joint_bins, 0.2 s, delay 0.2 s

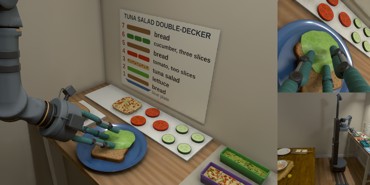R joints -86 47 75 121 65 -72 125, 492 260 39, 75 -20 -64, 61 -17 77, 35. Torso joints 904. Camera 153 -199 507, 62 62 -49, 71 -70 1

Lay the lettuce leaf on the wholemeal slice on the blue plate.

128 128 129 127 128 128 128 26 128
